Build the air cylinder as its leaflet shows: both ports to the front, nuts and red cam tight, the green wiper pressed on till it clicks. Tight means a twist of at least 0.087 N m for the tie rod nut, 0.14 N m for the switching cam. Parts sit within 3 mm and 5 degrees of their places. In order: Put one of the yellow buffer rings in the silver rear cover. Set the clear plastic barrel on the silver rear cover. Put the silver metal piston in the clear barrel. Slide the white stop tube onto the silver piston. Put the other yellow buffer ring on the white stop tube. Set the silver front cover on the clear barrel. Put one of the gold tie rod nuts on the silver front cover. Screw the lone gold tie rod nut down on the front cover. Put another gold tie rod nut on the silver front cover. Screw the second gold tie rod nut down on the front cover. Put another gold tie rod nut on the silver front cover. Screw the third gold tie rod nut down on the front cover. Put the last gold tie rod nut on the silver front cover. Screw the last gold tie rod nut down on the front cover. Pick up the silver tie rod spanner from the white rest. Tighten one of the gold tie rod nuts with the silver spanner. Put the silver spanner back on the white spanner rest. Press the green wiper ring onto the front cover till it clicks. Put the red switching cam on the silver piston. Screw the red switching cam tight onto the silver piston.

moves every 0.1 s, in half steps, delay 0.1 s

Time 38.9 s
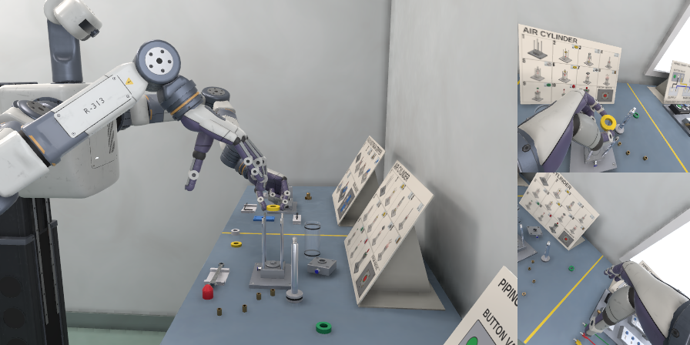C512 R484540445500600500600500508096t515488623i521606624m504606625r487607622l472604602e397533409 L507577538499563422400500502017t515476624i515432626m506455564r490458558l479459552e461518650

L500568500e501556494
L499572498e499556496
L498574501e497560495
L498574501e494564494
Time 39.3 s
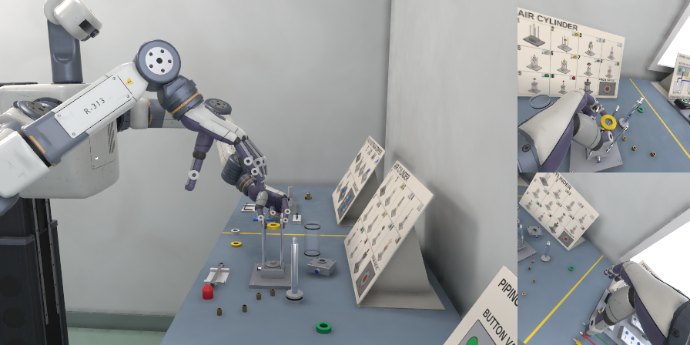C512 R484540445500600500600500508096t515488623i521606624m504606625r487607622l472604602e397534409 L507592537499563423400500502017t516476624i516432626m506455564r490458558l479459552e462531648

L498572501e488572496
L498568501e483574497
L498562501e483564497
L498548501e488546496
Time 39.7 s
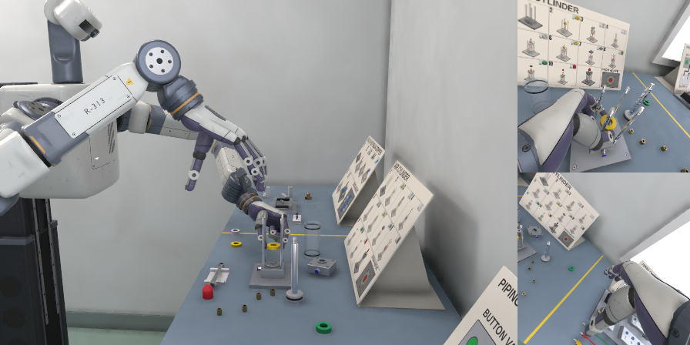C512 R484540445500600500600500508096t515488623i521606624m504606625r487607622l472604602e397534409 L507603537498563423400500502017t516476624i516431626m506455564r490458558l479459552e460541648

L500534500e494528494
hold
hold
L499500503
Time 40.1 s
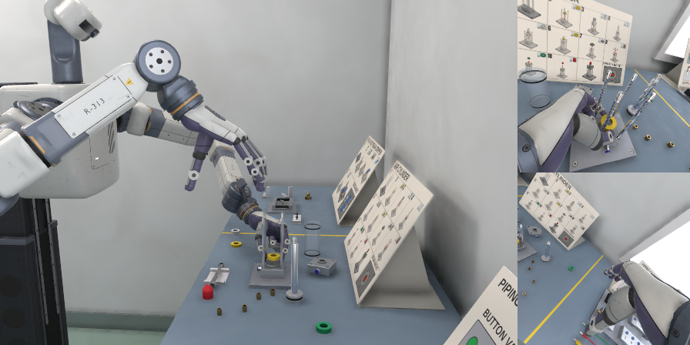C512 R484540445500600500600500508096t515488623i521606624m504606625r487607622l472604602e397534409 L507609537499563422400500502017t516476624i516431626m506455564r490458558l479459552e459547647

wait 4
L499504503
L498506501
L498510501499498498500
L498514501
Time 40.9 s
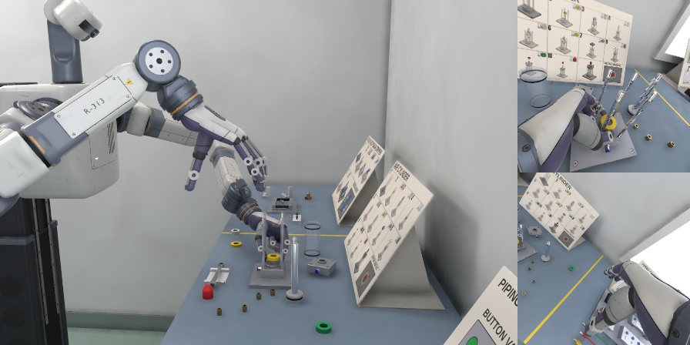C512 R484540445500600500600500508096t515488623i521606624m504606625r487607622l472604602e397534409 L507609537499563422400500502017t516476624i516431626m506455564r490458558l479459552e459547647

L498516501
L498516501
L498514501
L498512501
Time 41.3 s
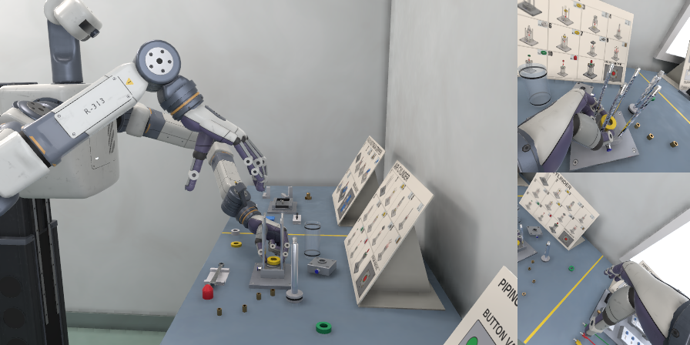C512 R484540445500600500600500508096t515488623i521606624m504606625r487607622l472604602e397534409 L507612537500563422400501501017t516475624i516431626m506455564r490458558l479459552e458550647

Lt498494499i500508498r499499499
hold
hold
Lt498495499i500506499
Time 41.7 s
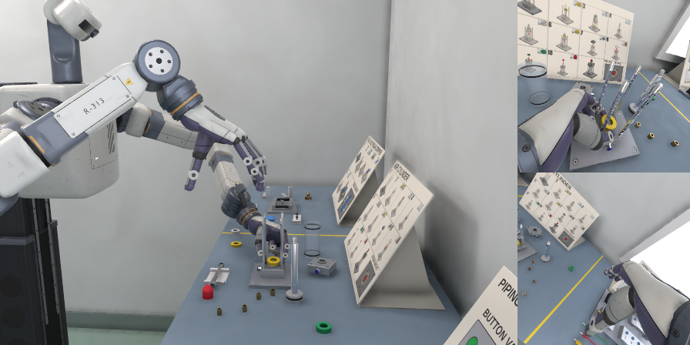C512 R484540445500600500600500508096t515488623i521606624m504606625r487607622l472604602e397534409 L507612537500563422400501501017t517476624i515432625m506455564r490458557l478459552e457551646

Lt499498500i500502500
Lt500501500i500499500
Lt500503500i500497500
Lt500504500i500496500
